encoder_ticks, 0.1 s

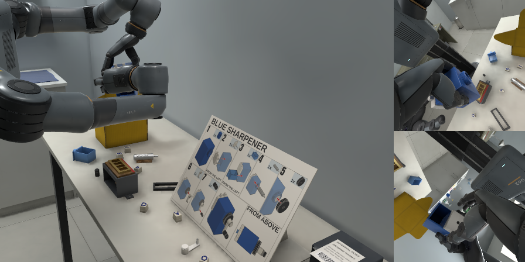R joints 53 57 -65 98 -25 72 -11, 432 32 379, 6 99 -11, -99 4 -16, 78, tips 17 0 124, 28 95 125, 6 94 125, -13 41 65. L joints 70 55 -49 113 121 -110 -105, 441 106 369, 16 -9 -98, 98 -6 16, 51, tips 17 -15 124, 27 -82 125, 6 -82 125, -16 -82 121. Torso joints 773. Base. Camera 502 -1062 661, 13 92 -37, 99 -13 3
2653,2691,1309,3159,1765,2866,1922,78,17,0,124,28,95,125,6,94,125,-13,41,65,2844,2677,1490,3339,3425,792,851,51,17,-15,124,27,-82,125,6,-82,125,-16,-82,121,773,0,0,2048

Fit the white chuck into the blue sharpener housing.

2650,2703,1313,3164,1769,2874,1921,75,17,1,124,28,93,125,6,93,125,-13,41,66,2899,2700,1467,3327,3473,798,846,36,25,-70,99,24,-46,115,6,-63,120,-16,-74,120,772,0,0,2048
